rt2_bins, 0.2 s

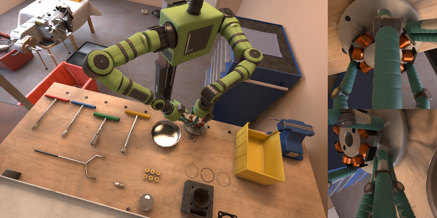R 378 -191 33, 40 59 -70, 52 -78 -35, 2. L 406 -146 47, 0 1 -100, -60 -80 -1, 86. Camera 629 -560 760, -43 35 -83, 53 85 8

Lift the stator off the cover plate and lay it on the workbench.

0 128 128 128 128 128 128 255 128 128 138 128 128 128 91
